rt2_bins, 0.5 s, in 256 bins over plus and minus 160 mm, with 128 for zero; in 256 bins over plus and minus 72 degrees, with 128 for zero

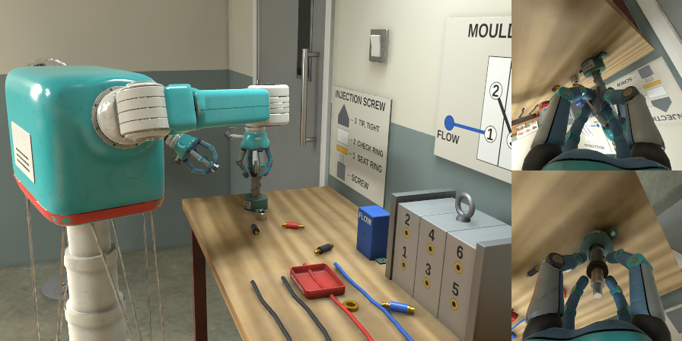R 499 6 108, 1 0 -100, 97 -24 1, 42, tips 0 -28 123, 27 0 123, 0 27 123, -27 0 123. L 416 117 118, 54 -62 -57, 60 76 -26, 15, tips 0 14 120, 14 0 120, 0 -14 121, -14 0 121. Base. Camera -332 -1177 520, 55 79 -27, 82 -57 0

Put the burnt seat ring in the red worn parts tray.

0 128 128 128 128 128 128 210 128 136 127 120 128 127 128 120 127 137 128 127 128 128 128 128 128 128 254 128 128 128 128 128 128 128 128 128 128 128 128 128 128 128
